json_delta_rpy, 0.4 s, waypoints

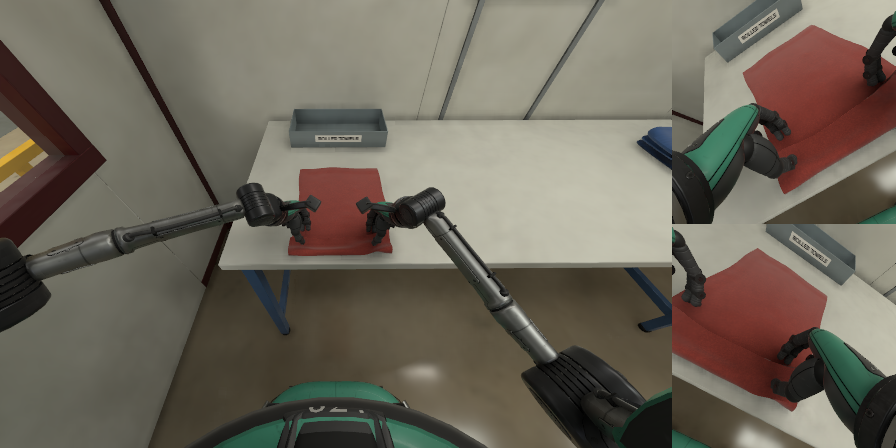R 501 -102 828, -10 18 -98, 99 6 -9, 32, tips 15 23 124, 23 70 125, 6 70 125, -10 40 66, -21 39 59. L 503 88 831, -10 -19 -98, -99 7 8, 32, tips 15 -23 124, 24 -70 125, 6 -70 125, -10 -40 66, -21 -39 59. Base. Head 0 46. Camera 114 0 1340, 64 0 -77, 0 -100 0

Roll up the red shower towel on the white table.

{"right": {"position": {"x": 9.6, "y": -1.1, "z": 1.2}, "rotation": {"roll": -1.4, "pitch": -12.9, "yaw": 3.9}, "thumb": {"thumb_x": -0.1, "thumb_y": 0.1, "thumb_z": 0.0}, "index": {"index_x": 0.0, "index_y": 0.5, "index_z": -0.2}, "middle": {"middle_x": 0.0, "middle_y": -0.2, "middle_z": -0.1}, "ring": {"ring_x": 0.0, "ring_y": 0.0, "ring_z": 0.2}, "little": {"little_x": 0.3, "little_y": 0.0, "little_z": 0.0}}, "left": {"position": {"x": 8.1, "y": -1.8, "z": 1.3}, "rotation": {"roll": 1.5, "pitch": -12.9, "yaw": -3.9}, "thumb": {"thumb_x": 0.2, "thumb_y": 0.5, "thumb_z": -0.1}, "index": {"index_x": 0.0, "index_y": 0.1, "index_z": 0.0}, "middle": {"middle_x": 0.1, "middle_y": -0.4, "middle_z": 0.0}, "ring": {"ring_x": 0.0, "ring_y": 0.1, "ring_z": -0.8}, "little": {"little_x": -0.6, "little_y": -0.1, "little_z": -0.5}}}
